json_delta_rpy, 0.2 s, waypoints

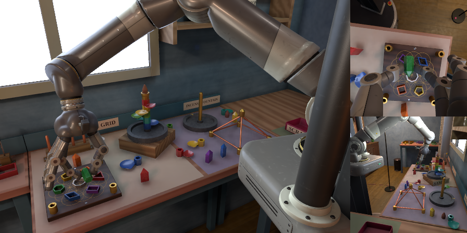R 327 545 81, -30 -4 -95, -30 95 5, 19, tips 0 -22 175, 30 98 175, 0 21 177, -30 98 175. Camera -316 446 519, 88 -23 -42, -25 -97 -1

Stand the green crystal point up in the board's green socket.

{"arm": {"position": {"x": 1.5, "y": 9.8, "z": 1.9}, "rotation": {"roll": 2.9, "pitch": -8.6, "yaw": -2.2}, "grip": 0.03, "thumb": {"thumb_x": 0.0, "thumb_y": 5.7, "thumb_z": -2.2}, "index": {"index_x": 0.0, "index_y": -3.5, "index_z": 0.9}, "middle": {"middle_x": 0.0, "middle_y": -9.7, "middle_z": -3.2}, "ring": {"ring_x": 0.0, "ring_y": -3.5, "ring_z": 0.9}}}
